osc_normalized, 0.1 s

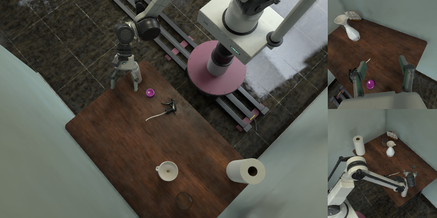R 742 -98 224, 56 50 -67, 66 -75 -1, 94. Camera 864 295 1287, -17 -18 -97, -74 67 1

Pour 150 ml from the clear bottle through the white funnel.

[-0.118, -0.068, -0.051, -0.005, 0.002, -0.046, -0.49]
